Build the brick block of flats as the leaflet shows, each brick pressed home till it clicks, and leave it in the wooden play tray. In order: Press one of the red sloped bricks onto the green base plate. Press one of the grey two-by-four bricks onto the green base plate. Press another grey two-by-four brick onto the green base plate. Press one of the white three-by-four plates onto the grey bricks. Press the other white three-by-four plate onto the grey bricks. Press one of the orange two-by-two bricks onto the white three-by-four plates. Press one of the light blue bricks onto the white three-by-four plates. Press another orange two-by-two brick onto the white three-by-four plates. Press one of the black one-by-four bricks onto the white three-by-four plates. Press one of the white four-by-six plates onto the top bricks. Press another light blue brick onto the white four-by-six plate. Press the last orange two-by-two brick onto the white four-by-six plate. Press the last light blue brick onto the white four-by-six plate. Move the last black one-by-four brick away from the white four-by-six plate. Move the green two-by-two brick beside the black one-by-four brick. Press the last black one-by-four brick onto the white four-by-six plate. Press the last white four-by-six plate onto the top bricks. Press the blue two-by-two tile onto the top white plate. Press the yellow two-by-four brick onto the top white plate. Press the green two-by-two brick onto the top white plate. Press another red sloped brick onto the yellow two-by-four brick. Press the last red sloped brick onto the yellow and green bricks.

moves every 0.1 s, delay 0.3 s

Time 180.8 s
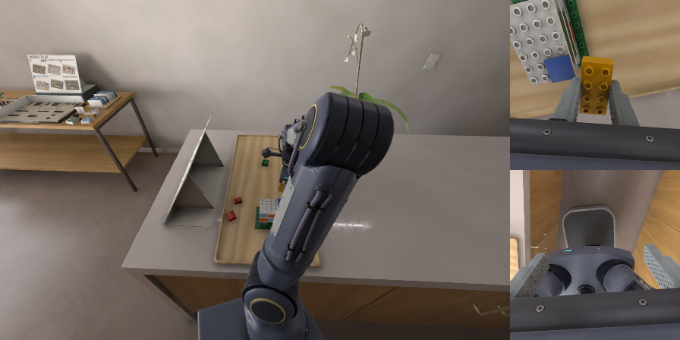C544 R602562235500600500525500403110e557536179 L530641368501600500535500594031e528537304 E576544

L481512477500489500500
L490515489500493500500
L496508496
hold
L499499499
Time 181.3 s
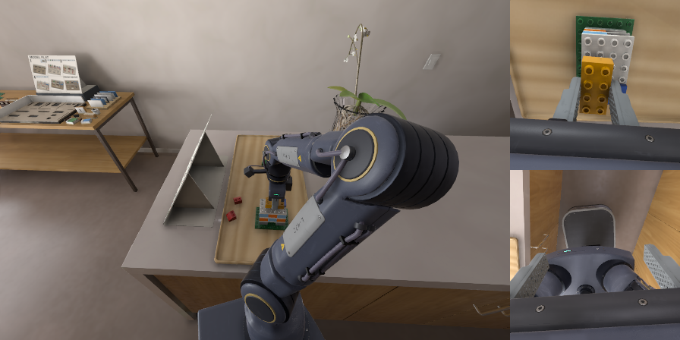C544 R602563235500600500525500403110e557536179 L516641351500600500507500600031e536537291 E576544

hold
hold
hold
L499500500
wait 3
L500505499
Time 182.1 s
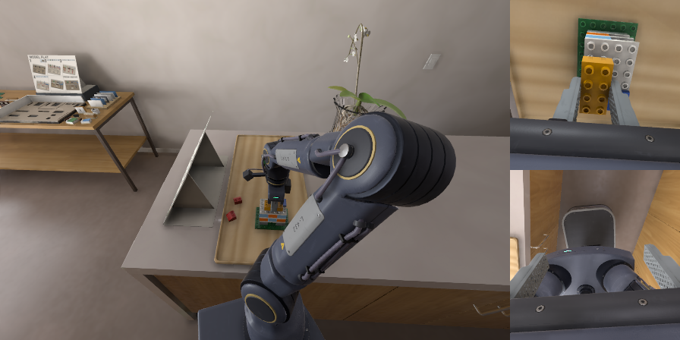C544 R602563235500600500525500403110e556536179 L516642351500600500506500600031e536537292 E576544

L500509499500499500500
L499507499
L499502500
L499501500
L499502500
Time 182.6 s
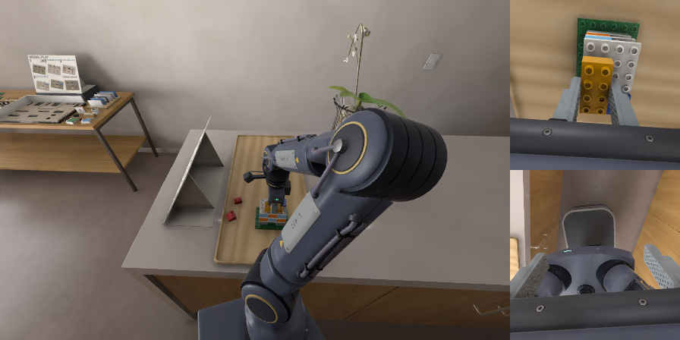C544 R602563235500600500525500403110e557536179 L516645351500600499505501600031e535537293 E576544

L499505500
L499508500
L499514500
L499518500e486499513
L499517500e487499511
